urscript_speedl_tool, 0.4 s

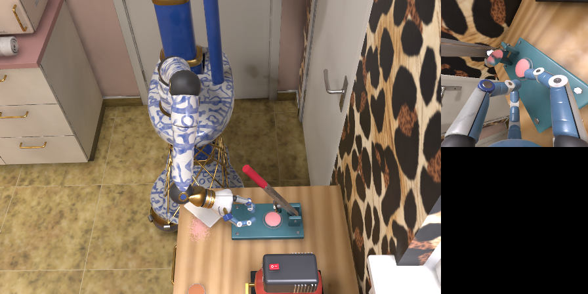R 26 1298 733, 88 47 -1, -47 88 -1, 25, tips 0 4 137, 24 14 147, -25 15 146. Camera 1388, -5 79 61, 100 6 0

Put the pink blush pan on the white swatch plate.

speedl(in_tool([0.000, 0.000, 0.000, 0.00, 0.00, 0.00]), a=5)
rq_move(166)
set_thumb([0.000, 0.000, 0.000])
set_index([0.024, 0.012, 0.000])
set_middle([-0.020, 0.012, 0.000])
